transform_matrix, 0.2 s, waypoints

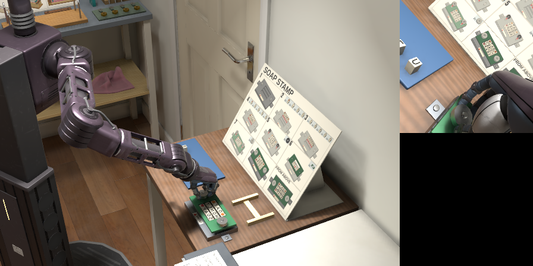R 104 -559 43, 0 0 -100, 92 -40 0, 18, tips 8 23 104, 19 55 105, 0 52 103, -8 35 48, -18 35 44. Base. Camera -953 -1270 1140, 68 46 -57, 55 -84 -3
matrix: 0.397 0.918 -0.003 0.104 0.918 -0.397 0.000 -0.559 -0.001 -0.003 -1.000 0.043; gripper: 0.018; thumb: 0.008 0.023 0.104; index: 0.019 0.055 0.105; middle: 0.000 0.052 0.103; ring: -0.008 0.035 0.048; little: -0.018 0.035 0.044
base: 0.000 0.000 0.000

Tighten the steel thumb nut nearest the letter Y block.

matrix: 0.521 0.854 -0.002 0.103 0.854 -0.521 0.002 -0.559 0.001 -0.003 -1.000 0.043; gripper: 0.003; thumb: 0.022 0.064 0.080; index: 0.016 0.034 0.096; middle: 0.004 0.039 0.098; ring: -0.008 0.035 0.047; little: -0.018 0.036 0.043
